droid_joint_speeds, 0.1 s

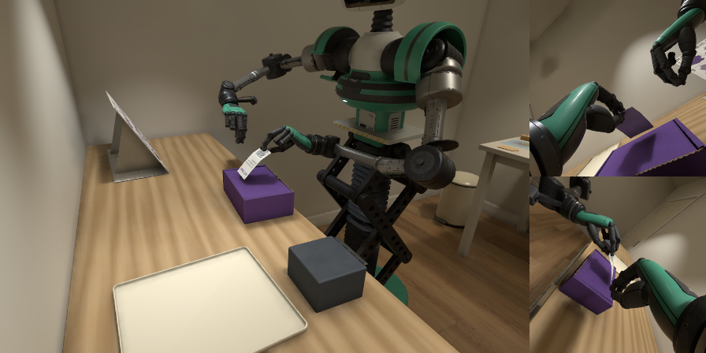R joints 64 69 -77 103 -41 46 91, 447 -152 160, 18 41 -89, 1 91 42, 0, tips 15 41 124, 23 50 125, 7 50 125, -10 42 60, -21 40 55. L joints 29 32 -83 117 -74 -77 93, 415 -10 164, 90 -8 -43, -42 6 -90, 0, tips 15 -42 123, 23 -52 125, 7 -52 124, -10 -42 56, -22 -42 51. Torso joints 320. Base. Camera 830 833 475, -40 -83 -39, -90 44 1

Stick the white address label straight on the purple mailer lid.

[0.00, 0.00, 0.00, 0.00, 0.00, 0.00, 0.00, 1.00, 0.000, 0.000, 0.000, 0.000, 0.000, 0.000, 0.000, 0.000, 0.000, 0.000, 0.000, 0.000, 0.000, 0.000, 0.000, 0.00, 0.00, 0.00, 0.00, 0.00, 0.00, 0.00, 1.00, 0.000, 0.000, 0.000, 0.000, 0.000, 0.000, 0.000, 0.000, 0.000, 0.000, 0.000, 0.000, 0.000, 0.000, 0.000, 0.000, 0.000, 0.000, 0.00]
